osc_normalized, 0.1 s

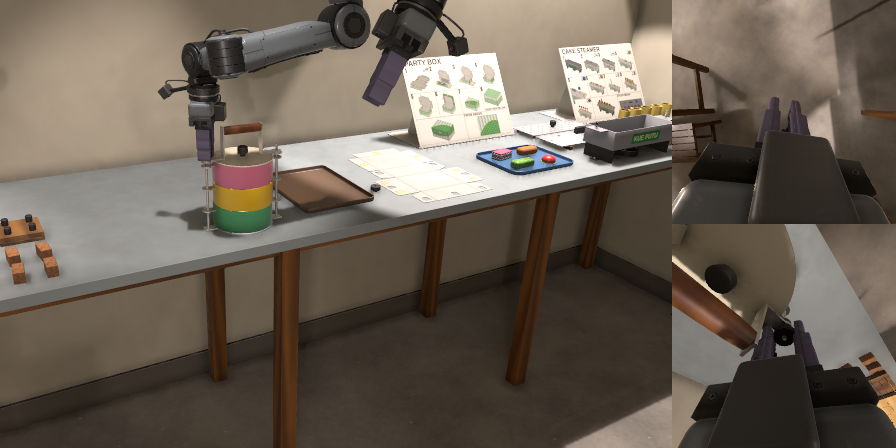R 350 -317 987, 0 0 -100, 70 71 0, 27. L 411 246 1239, 56 0 -83, -47 -83 -32, 14. Base. Camera 1141 924 1469, -64 -66 -41, -73 68 4

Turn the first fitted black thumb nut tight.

[0.000, 0.000, 0.000, 0.000, 0.000, 0.000, 0.11, 0.000, 0.000, 0.000, 0.000, 0.000, 0.000, 0.69, 0.000, 0.000, 0.000]
